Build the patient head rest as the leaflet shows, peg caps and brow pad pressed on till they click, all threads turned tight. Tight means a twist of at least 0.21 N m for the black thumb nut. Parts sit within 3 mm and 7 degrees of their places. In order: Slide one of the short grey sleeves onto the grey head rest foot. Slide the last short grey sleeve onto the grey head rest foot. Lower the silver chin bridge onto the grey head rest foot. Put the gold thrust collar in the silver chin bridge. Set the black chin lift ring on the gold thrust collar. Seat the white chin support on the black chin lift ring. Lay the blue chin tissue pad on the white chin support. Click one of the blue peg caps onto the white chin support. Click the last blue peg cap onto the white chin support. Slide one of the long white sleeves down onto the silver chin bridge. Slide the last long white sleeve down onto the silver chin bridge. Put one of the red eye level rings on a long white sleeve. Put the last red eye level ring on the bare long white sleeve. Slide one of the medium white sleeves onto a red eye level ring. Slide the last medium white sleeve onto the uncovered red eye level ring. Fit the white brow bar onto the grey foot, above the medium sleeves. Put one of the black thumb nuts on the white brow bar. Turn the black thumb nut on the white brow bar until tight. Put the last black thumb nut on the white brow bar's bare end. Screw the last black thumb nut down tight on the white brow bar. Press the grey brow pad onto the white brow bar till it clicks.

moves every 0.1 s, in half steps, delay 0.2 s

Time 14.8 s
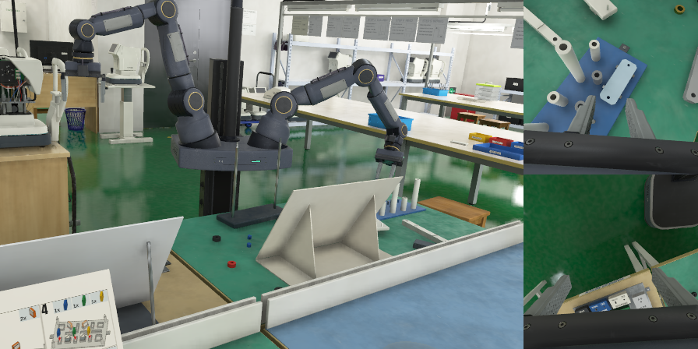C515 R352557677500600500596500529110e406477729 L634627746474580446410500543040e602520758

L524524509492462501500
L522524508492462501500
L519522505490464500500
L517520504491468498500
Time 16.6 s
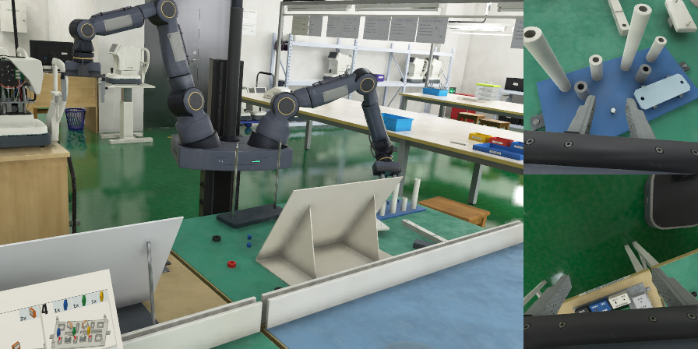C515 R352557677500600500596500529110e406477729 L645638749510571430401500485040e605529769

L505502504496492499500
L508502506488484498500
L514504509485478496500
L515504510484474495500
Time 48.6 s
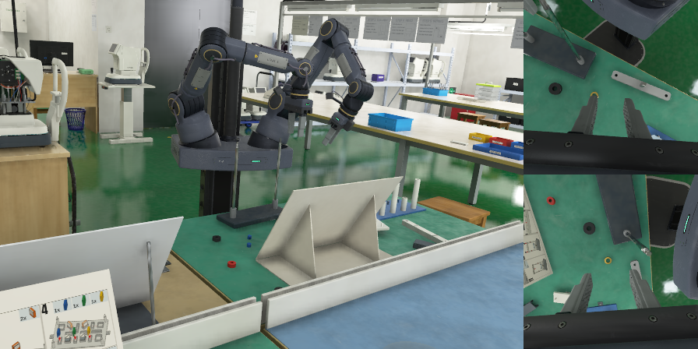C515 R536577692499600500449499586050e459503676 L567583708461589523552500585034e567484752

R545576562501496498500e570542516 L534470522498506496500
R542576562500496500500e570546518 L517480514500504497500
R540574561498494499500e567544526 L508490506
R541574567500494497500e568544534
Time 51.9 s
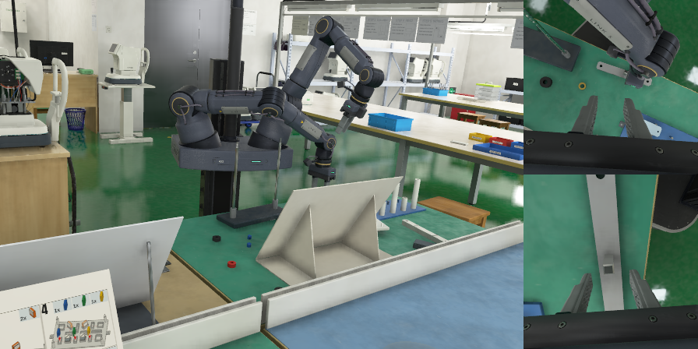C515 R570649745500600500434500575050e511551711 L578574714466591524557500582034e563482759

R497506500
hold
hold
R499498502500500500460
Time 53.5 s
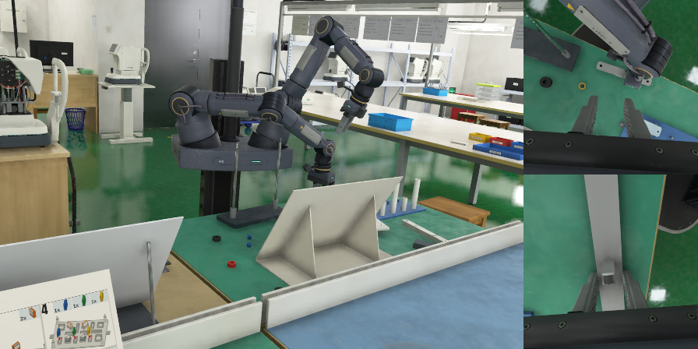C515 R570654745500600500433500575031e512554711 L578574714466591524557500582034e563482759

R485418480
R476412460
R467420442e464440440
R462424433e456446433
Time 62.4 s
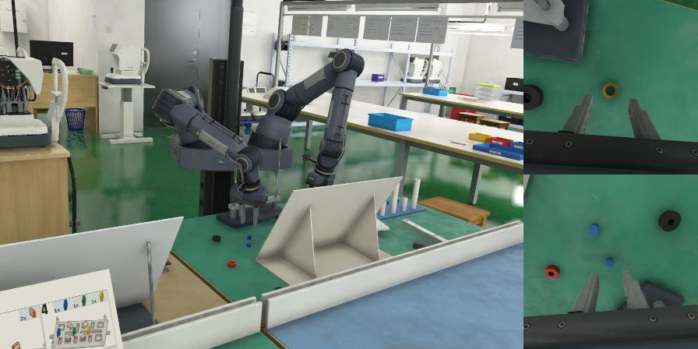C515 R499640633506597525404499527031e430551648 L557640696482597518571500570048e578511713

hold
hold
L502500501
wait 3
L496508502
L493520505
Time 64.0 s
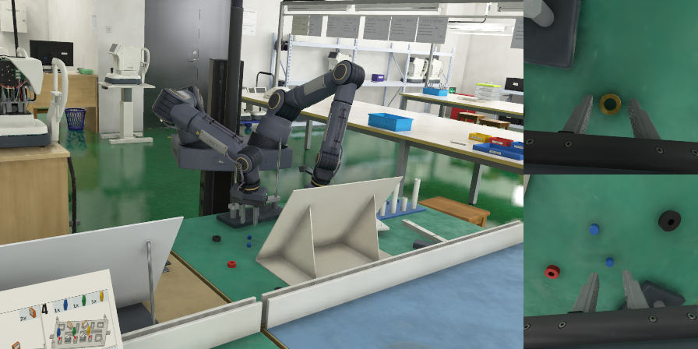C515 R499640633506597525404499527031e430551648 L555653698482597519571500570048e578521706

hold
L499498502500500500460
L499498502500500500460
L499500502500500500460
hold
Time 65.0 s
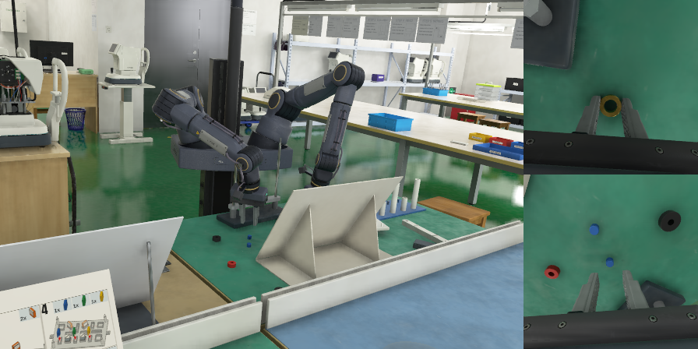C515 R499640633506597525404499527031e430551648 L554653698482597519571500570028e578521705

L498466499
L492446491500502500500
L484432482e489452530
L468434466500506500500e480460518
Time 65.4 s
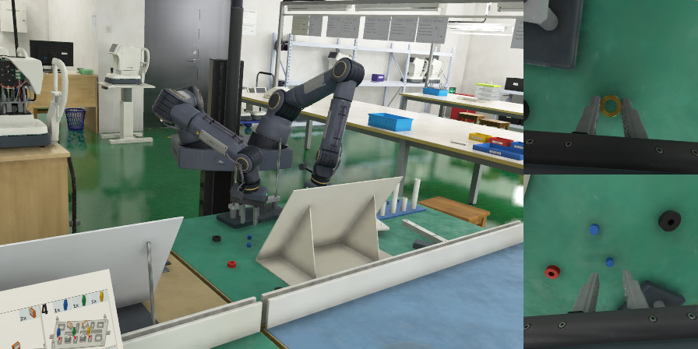C515 R499640633506597525404499527031e430551648 L554648698482597519572500570028e577518707

L455442451500510500500
L444446442500512500500
L439446442500516500500
L434446449500522500500
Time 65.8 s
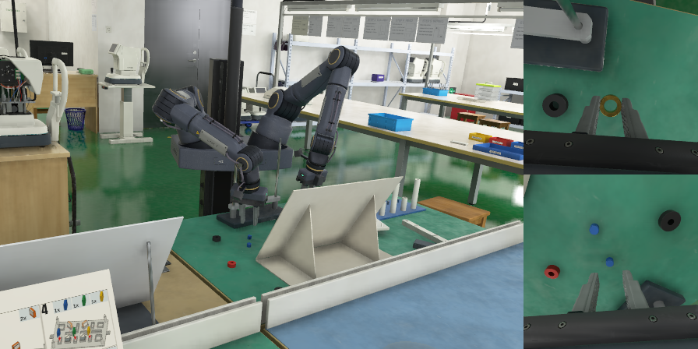C515 R499639633506597525404499527031e430551648 L546635689483597520575500566028e573509710

L427448453500526500500
L419456470500528500500
L408464487499528502500
L406480508499524502500
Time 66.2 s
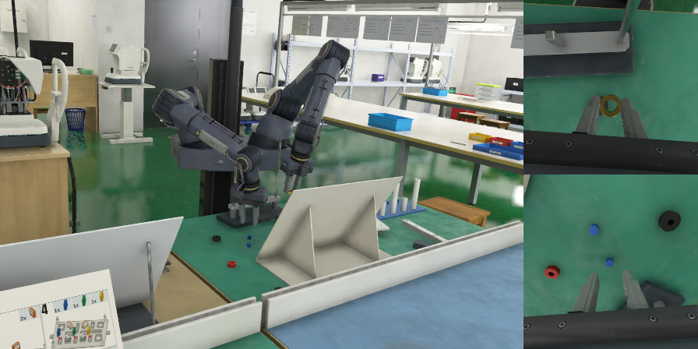C515 R499640633506597525404499527031e430551648 L531623678487597522586499552028e563505707

L407492525500518500500
L419502532500512500500
L435506532e470504483
L456506526500504500500e482506488
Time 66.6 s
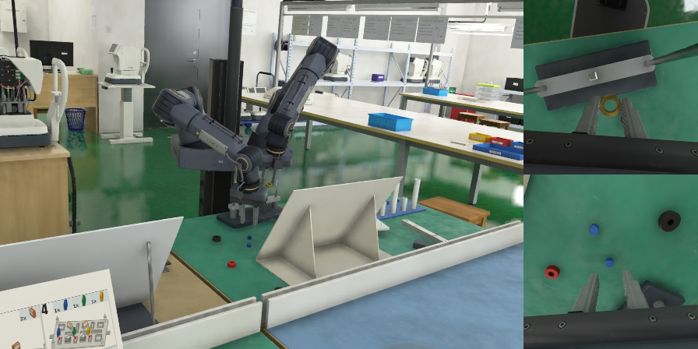C515 R499640633506597525404499527031e430551648 L511620680491597524593500537028e551502703

L476502517e488502493
L490500510e493502497
L496500505e498502499
Le501502498
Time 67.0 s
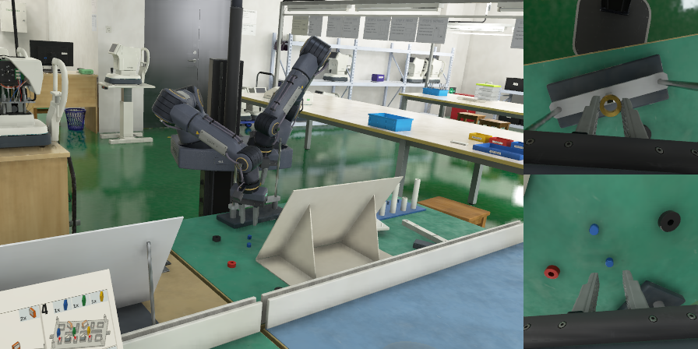C515 R499639633506597525404499527031e430551648 L503621685492597524594499534028e546502701

hold
hold
L502508501
L500516503
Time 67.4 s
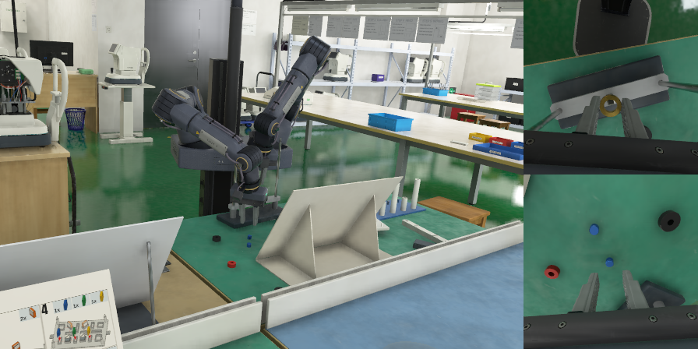C515 R499639633506597525404499527031e430551648 L503621685492597524594500535028e546502701

L500520503
L500520503
L502518501
L500518500
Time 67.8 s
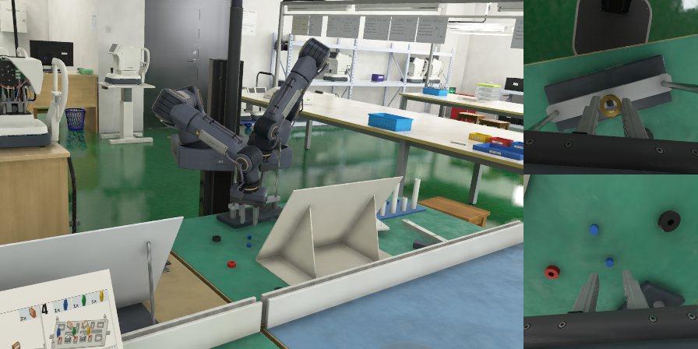C515 R499640633506597525404499527031e430551648 L503625685492597524594499535028e545504699

L499528502
L500538503
L500534503
L500522503
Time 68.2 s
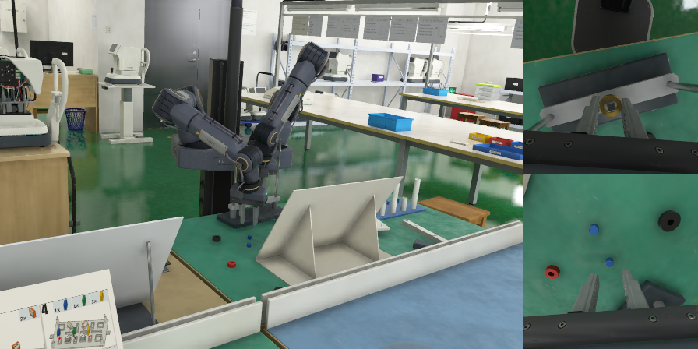C515 R499639633506597525404499527031e430551648 L503631685492597524594500535028e543508696

L500514503
L500510500499500502514
hold
hold
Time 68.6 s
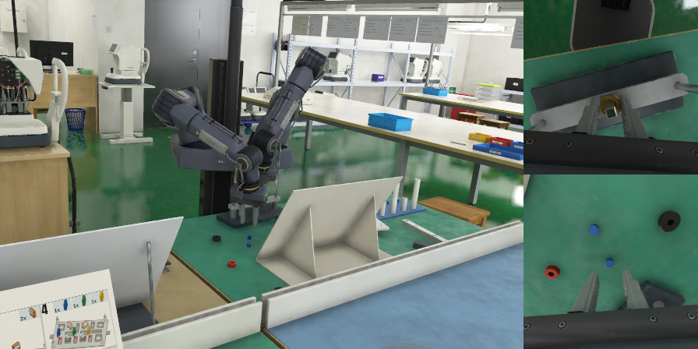C515 R499640633506597525404499527031e430551648 L503636685492597524594500535028e542511693

hold
hold
hold
L500482503
L500464503
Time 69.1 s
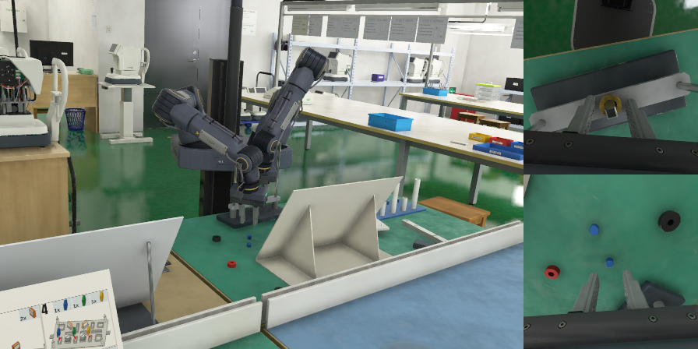C515 R499640633506597525404499527031e430551648 L503636685491597524594500535042e542512692

L499448502
L504442501
L522460489
L542488477500498500520
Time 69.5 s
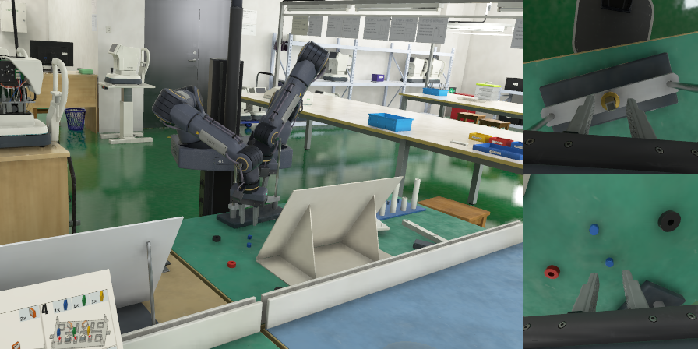C515 R499640633506597525404499527031e430551648 L503628685491597524594500534042e544507696

L563516464
L577536457
L579546453
L579548453
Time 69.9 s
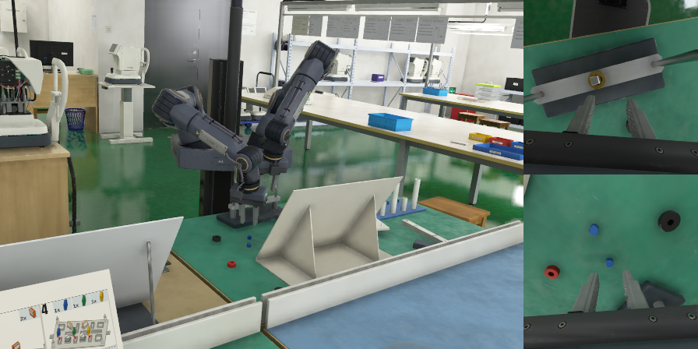C515 R499640633506597525404500527031e430551648 L514627679491597524594500535046e550506699

L571542460
L561536467500502500500
L542526477
L526516487e517524495
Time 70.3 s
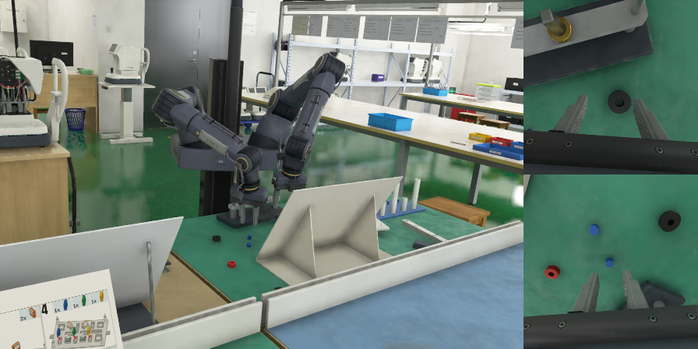C515 R499640633506597525404499527031e430551648 L530637669490597524594500535062e559516695

L511506496
hold
hold
hold
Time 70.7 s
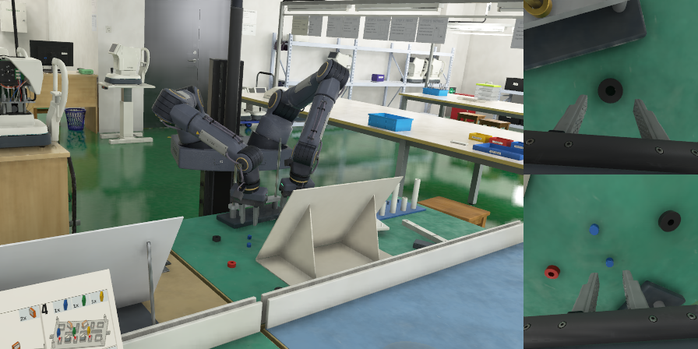C515 R499639633506597525404499527031e430551648 L535640666491597524594500535062e562521694

L497508503
L497520507
L496536512
L494546513
L496542512
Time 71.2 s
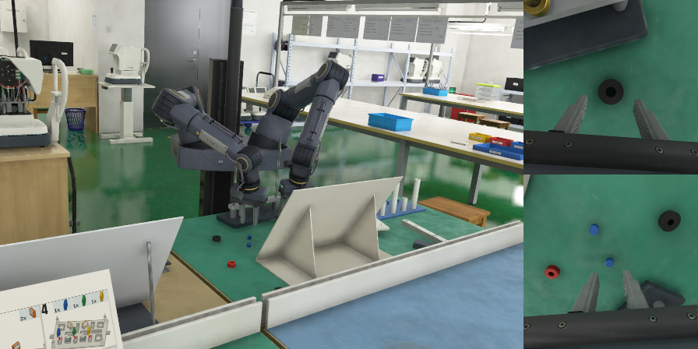C515 R499639633506597525404499527031e430551648 L534642666491597524594500535062e562522694

L497532510
L498522509
L498514506
hold
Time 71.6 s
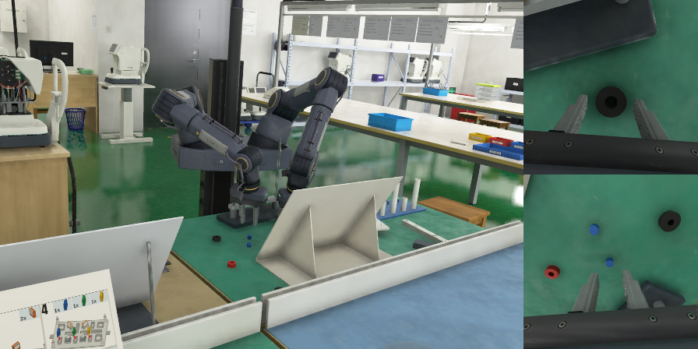C515 R499640633506597525404499527031e430551648 L533651669491597524594500535062e561528690

hold
hold
L499498502500500500460
L499498502500500500460
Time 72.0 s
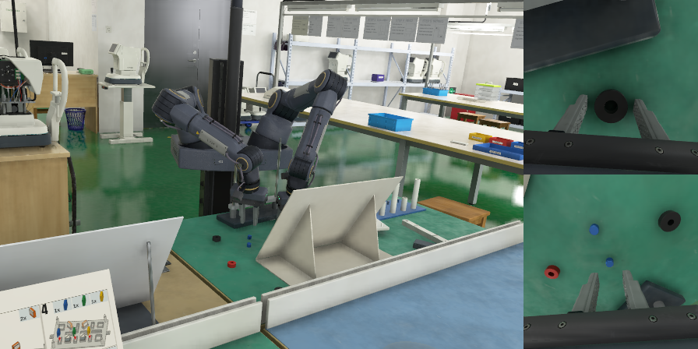C515 R499640633506597525404499527031e430551648 L533653669491597524594500535062e561529689

L502500501500500500460
L502500501500500500460
L500500503500500500460
L499500502500500500490
L499500502500500500490
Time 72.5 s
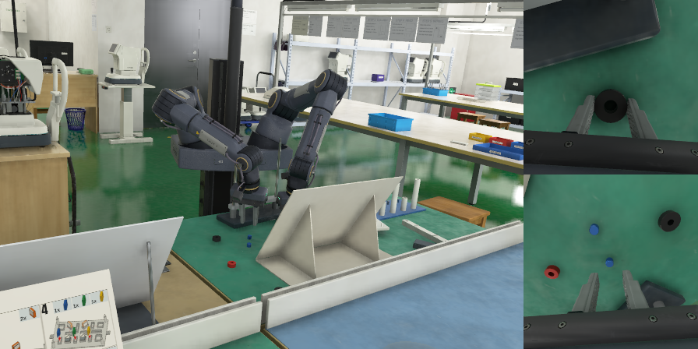C515 R499639633506597525404499527031e430551648 L533653669491597524594500535043e561529690

L499500502500500500490
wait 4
L500484503
L499466502
L495444503
L488428508
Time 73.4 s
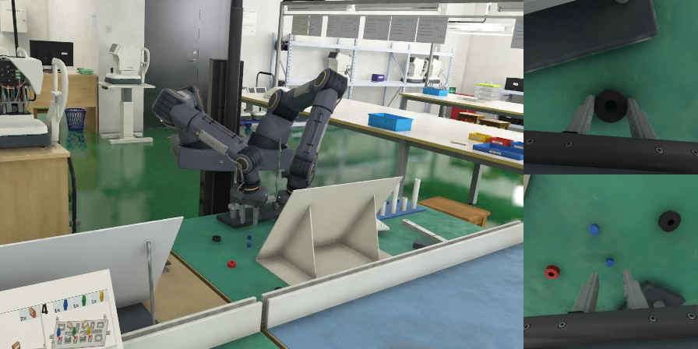C515 R499640633506597525404499527031e430551648 L533651669491597524594500535043e561528690

L472418519
L457422527e489442530
L444426534e482444529
L436432538e473448527
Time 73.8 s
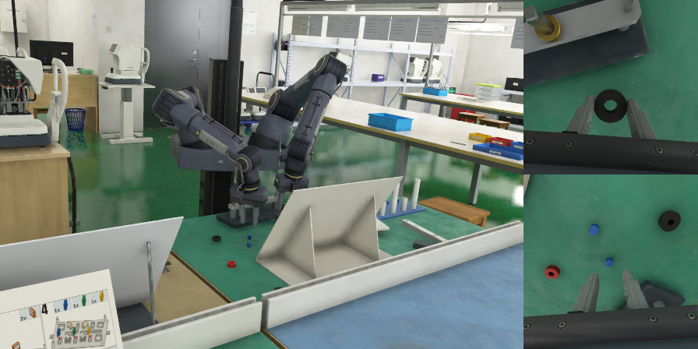C515 R499639633506597525404499527031e430551648 L529636672491597524594500535043e560517695

L430442541e467456522
L425452542e465464515
L426470538e465478505
L438488529
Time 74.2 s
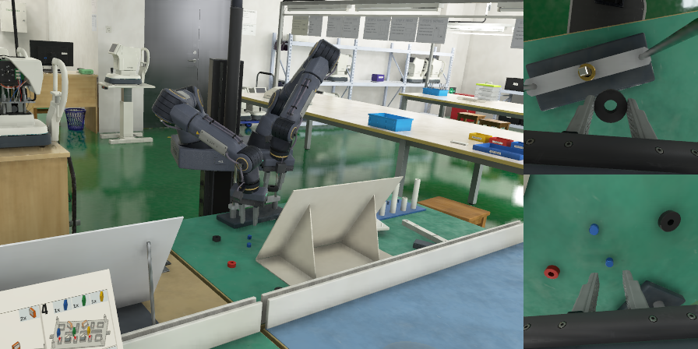C515 R499640633506597525404499527031e430551648 L515622680491597524594500535043e554505702

L458504517
L481512505
L494510501
L499502502
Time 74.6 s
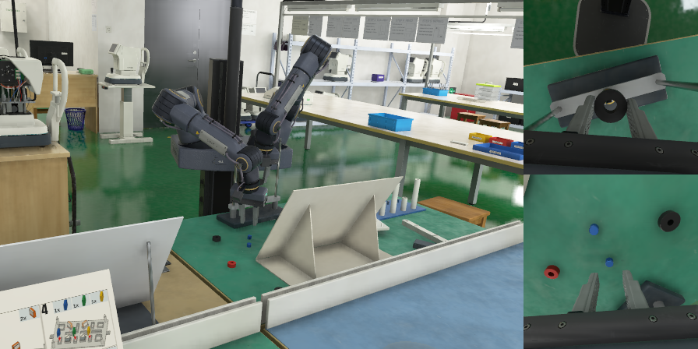C515 R498640633506597525404499527031e430551648 L503620685491597525594500535043e547502702

hold
hold
L500510503
L500520503
L500522500
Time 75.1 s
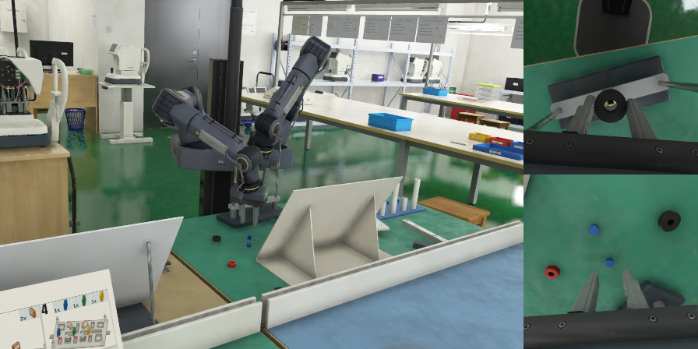C515 R499639633506597525404499527031e430551648 L503621685491597524594500535043e546502701

L500520500
L500524503
L500526503
L500530503
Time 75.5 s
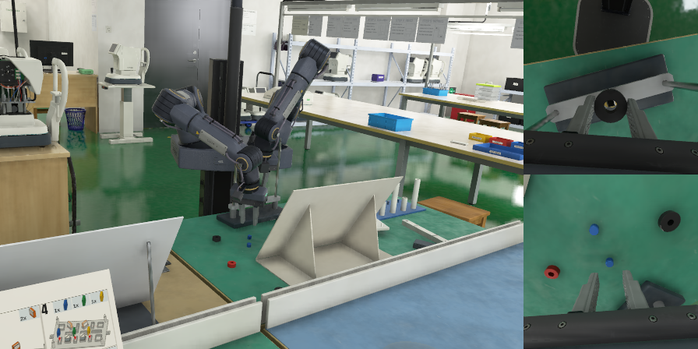C515 R499640633506597525404499527031e430551648 L503626685491596525594500535043e545505698

L499528502
L499520502
L500512500500498500513
hold
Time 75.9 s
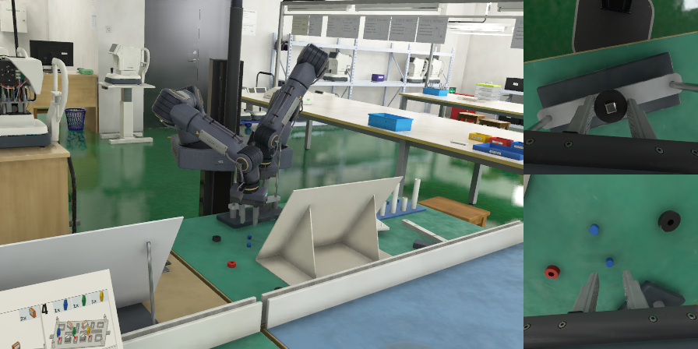C515 R499640633506597525404499527031e430551648 L503632685491596525594500535043e543509694

hold
hold
L500500503
hold
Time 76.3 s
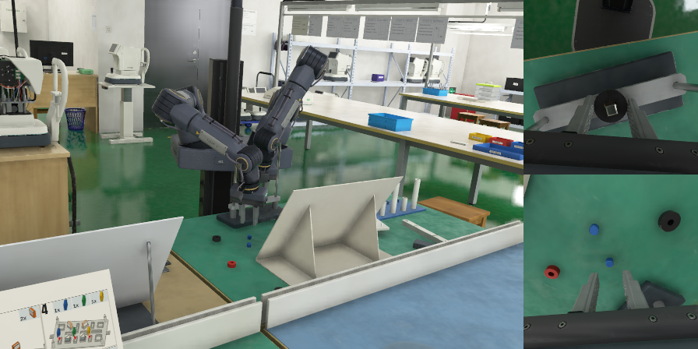C515 R499640633506597525404499527031e430551648 L503634685490596525594500535051e543511693

hold
hold
L500482503
L502464501498500499514
L504446501
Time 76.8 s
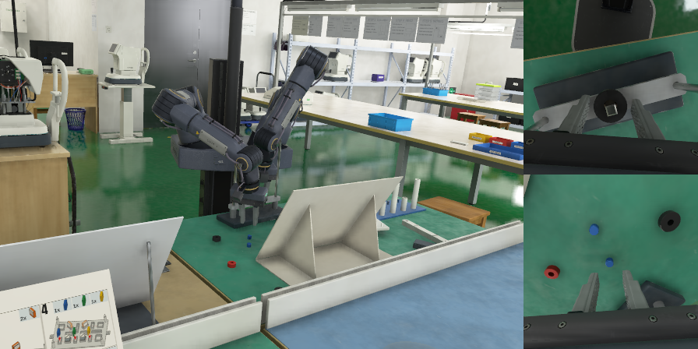C515 R499640633506597525404499527031e430551648 L503634685491596525594500535056e543511693

L513436497
L540448486
L569472476500502500500
L591488468e560506521
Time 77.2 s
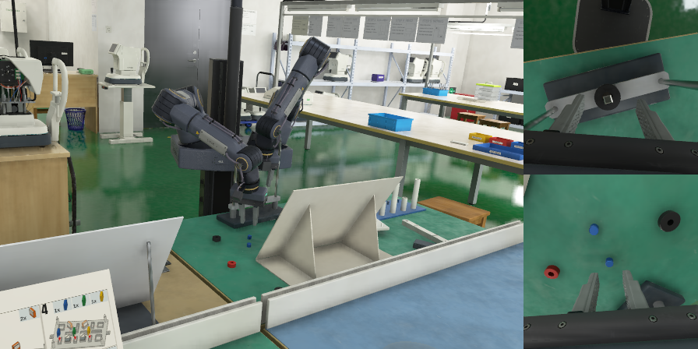C515 R498639633506597525404500527031e430551648 L505622684491597524594500535070e545503700

L599496467497502500500e560512518
L601500468e551512516
L599504470497500497500e545512514
L604506474497500497500
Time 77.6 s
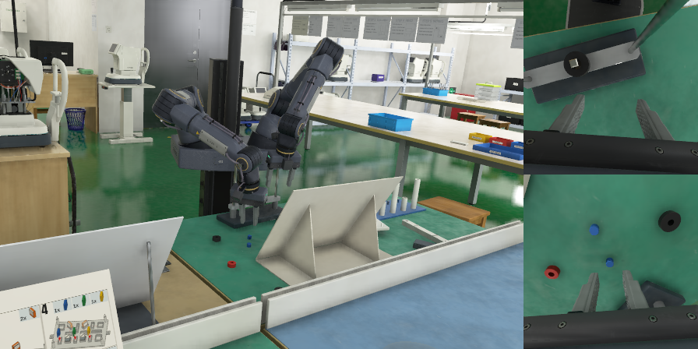C515 R499639632506597525404499527031e430551648 L525620677491597523594501534070e557503705

L604508476494502498500
L602512485494504498500
L604518492493504497500
L601524502491504495500
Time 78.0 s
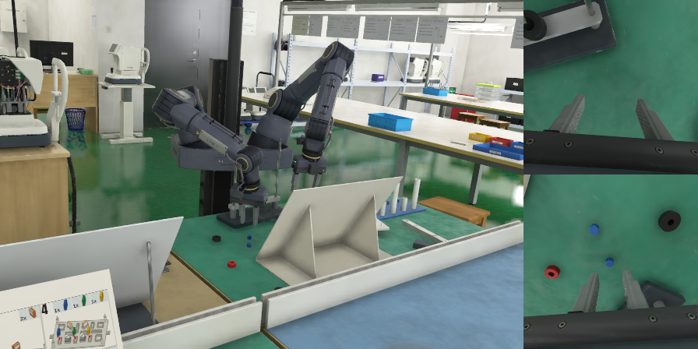C515 R499640633506597525404499527031e430551648 L547621671492598520594501533070e567506709

L601530510491504495500
L601530512493504497500
L602528511493502497500
L602524508494502498500
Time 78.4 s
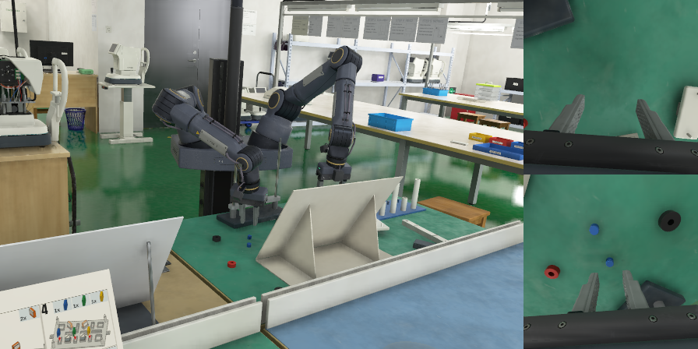C515 R499639633506597525404499527031e430551648 L570627671495599515595500530070e576509713

L604522505494502498500e543536520
L601518502e542540518
L600516501
L588514499498500499500
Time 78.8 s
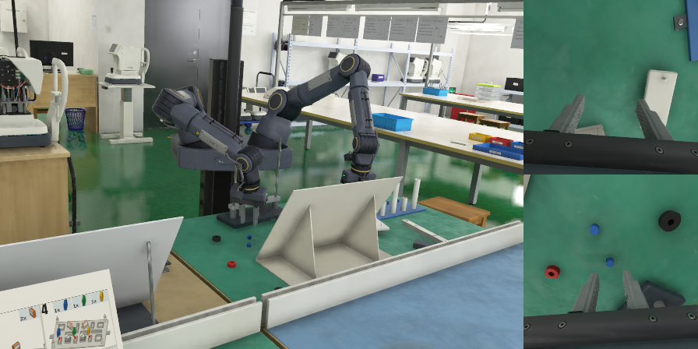C515 R499640633506597525404499527031e430551648 L593633672496599511596501529070e585515718

L574510498
L552506499
L530502501
L512500502
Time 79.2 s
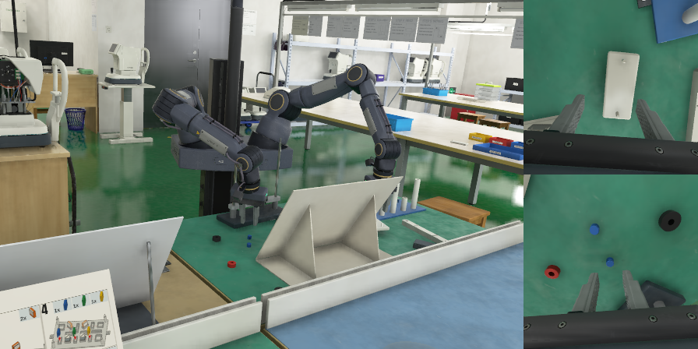C515 R499639633506597525404499527031e430551648 L611636672496599510596501529070e592523720

L502498501
L499498502
hold
hold
hold
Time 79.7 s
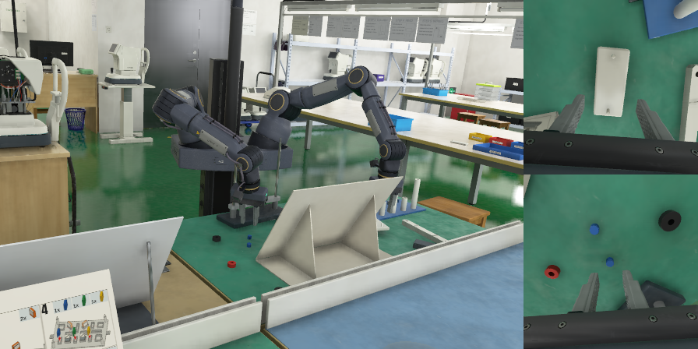C515 R499639633506597525404499527031e430551648 L614636672497599510596500529070e593525720

L497498500
hold
L496498502
hold
L497496500
hold
L499504502
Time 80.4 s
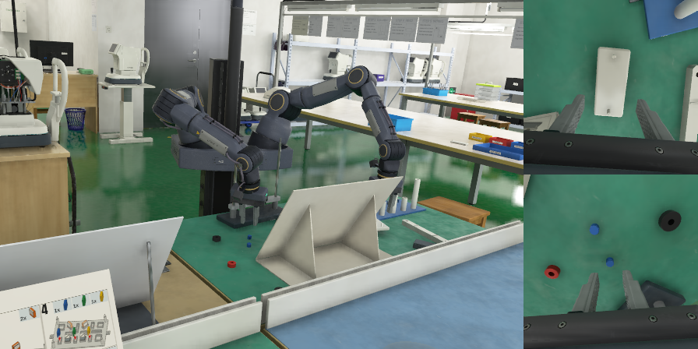C515 R499640633506597525404499527031e430551648 L614636672497599510596500529070e593525720

L497514503
L496530505
L496544505
L498546506
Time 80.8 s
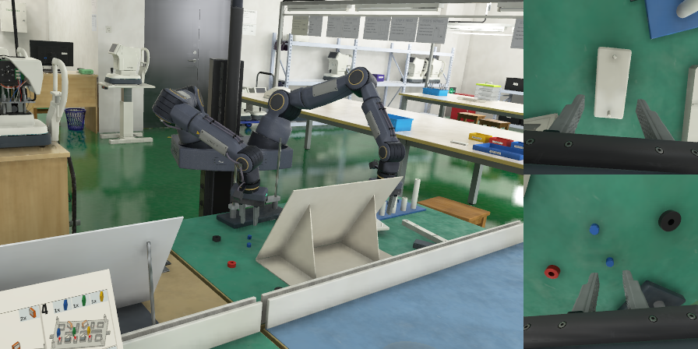C515 R499639633506597525404499527031e430551648 L614639672497599510596500529070e593526720

L498536506
L497526503
L497516503
L497508503
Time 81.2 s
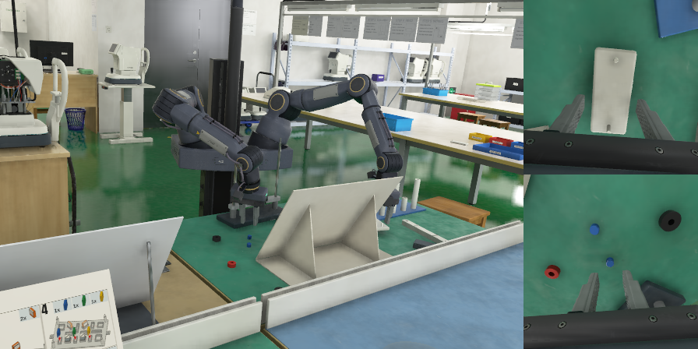C515 R499640633506597525404499527031e430551648 L613648673497599510596500529070e594532717

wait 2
L499498502500500500460
L499498502500500500460
L497498500500500500460
hold
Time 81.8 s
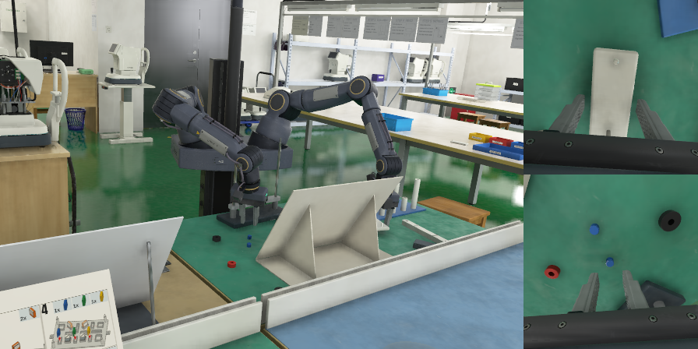C515 R499639633506597525404499527031e430551648 L613650673497599510596500529070e594534717

hold
L499498502498500499460
L499498502498500499490
L499498502500500500490
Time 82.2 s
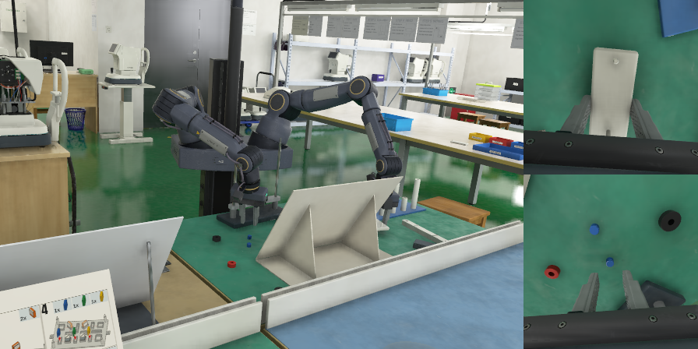C515 R499639633506597525404499527031e430551648 L613650673497599510596500529051e594534717

L499498502500500500490
hold
hold
hold
hold
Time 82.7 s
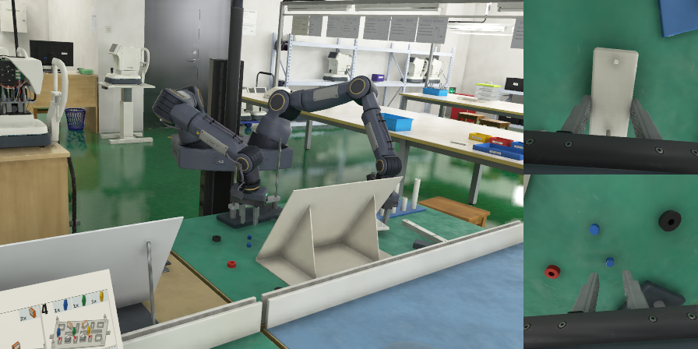C515 R499640633506597525404499527031e430551648 L613650673497599510596500529051e594534717

L499482502
L493462502500502500500
L473446501500508500500
L448438501501516498500
L422446501501524498500e475446505
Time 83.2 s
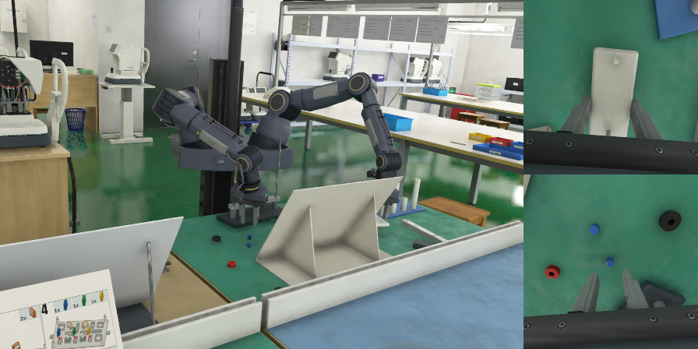C515 R499640633506597525404499527031e430551648 L612645673497599510596500527051e594531718

L405460503500530500500e473454501
L397470504502532501500
L394474504502532501500
L392476503500532500500
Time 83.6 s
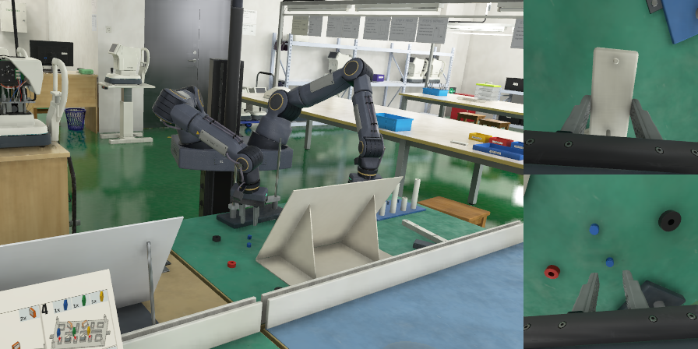C515 R499640633506597525404499527031e430551648 L595635673500599510600499508051e588519719

L395476502500532500500
L391476504499534502500
L392474503499534502500
L391474504502534501500
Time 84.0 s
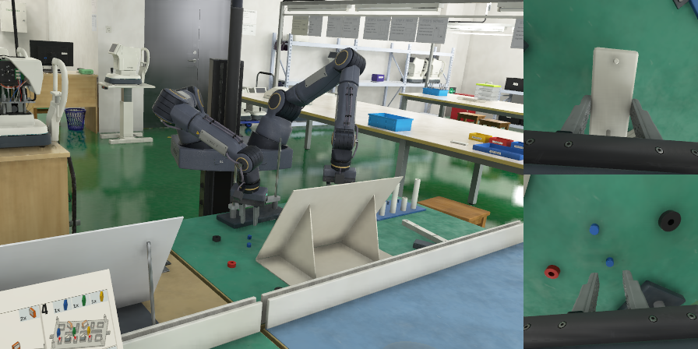C515 R499640633506597525404499527031e430551648 L572630674502599510599499484051e580510716

L395476502502532501500
L392476503500532500500e461488476
L392476503500532500500
L393476501500534500500
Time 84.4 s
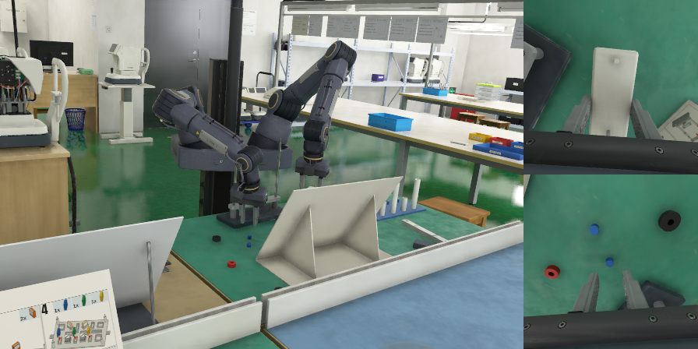C515 R499640633506597525404499527031e430551648 L548625674504599509591500459051e570505712

L395476502500534500500
L399478503500530500500
L404478504500528500500
L421482502500524503500
